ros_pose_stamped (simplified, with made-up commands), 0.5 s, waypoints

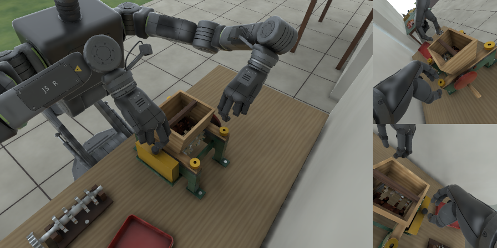R 508 -113 1001, 0 0 -100, 100 0 0, 30, tips 15 24 124, 24 69 125, 6 69 125, -10 40 66, -21 39 59. L 609 96 993, 0 0 -100, 10 99 0, 30, tips 16 -25 124, 23 -70 125, 6 -70 125, -10 -40 66, -21 -39 59. Base. Camera 781 -344 1455, -39 53 -76, 78 62 3
right_pose: {position: {x: 0.5080, y: -0.1134, z: 1.0012}, orientation: {x: -0.706, y: -0.708, z: -0.001, w: 0.001}}
right_gripper: {position: 0.0296}
right_thumb: {thumb_x: 0.0152, thumb_y: 0.0244, thumb_z: 0.1240}
right_index: {index_x: 0.0241, index_y: 0.0688, index_z: 0.1250}
right_middle: {middle_x: 0.0059, middle_y: 0.0691, middle_z: 0.1250}
right_ring: {ring_x: -0.0099, ring_y: 0.0402, ring_z: 0.0655}
right_little: {little_x: -0.0210, little_y: 0.0388, little_z: 0.0593}
left_pose: {position: {x: 0.6088, y: 0.0962, z: 0.9933}, orientation: {x: -0.051, y: -0.999, z: 0.001, w: 0.001}}
left_gripper: {position: 0.0302}
left_thumb: {thumb_x: 0.0155, thumb_y: -0.0247, thumb_z: 0.1236}
left_index: {index_x: 0.0235, index_y: -0.0695, index_z: 0.1252}
left_middle: {middle_x: 0.0058, middle_y: -0.0704, middle_z: 0.1250}
left_ring: {ring_x: -0.0101, ring_y: -0.0404, ring_z: 0.0656}
left_little: {little_x: -0.0210, little_y: -0.0390, little_z: 0.0593}
base: {forward: 0.0000, left: 0.0000, turn_left: 0.000}

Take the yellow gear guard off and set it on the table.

right_pose: {position: {x: 0.5079, y: -0.1107, z: 0.9849}, orientation: {x: -0.706, y: -0.708, z: 0.000, w: 0.001}}
right_gripper: {position: 0.0316}
right_thumb: {thumb_x: 0.0152, thumb_y: 0.0234, thumb_z: 0.1240}
right_index: {index_x: 0.0238, index_y: 0.0704, index_z: 0.1249}
right_middle: {middle_x: 0.0059, middle_y: 0.0700, middle_z: 0.1249}
right_ring: {ring_x: -0.0099, ring_y: 0.0402, ring_z: 0.0666}
right_little: {little_x: -0.0210, little_y: 0.0388, little_z: 0.0603}
left_pose: {position: {x: 0.6132, y: 0.0701, z: 0.9697}, orientation: {x: -0.121, y: -0.993, z: 0.002, w: 0.000}}
left_gripper: {position: 0.0360}
left_thumb: {thumb_x: 0.0148, thumb_y: -0.0211, thumb_z: 0.1243}
left_index: {index_x: 0.0234, index_y: -0.0725, index_z: 0.1249}
left_middle: {middle_x: 0.0058, middle_y: -0.0721, middle_z: 0.1249}
left_ring: {ring_x: -0.0101, ring_y: -0.0404, ring_z: 0.0662}
left_little: {little_x: -0.0210, little_y: -0.0393, little_z: 0.0598}
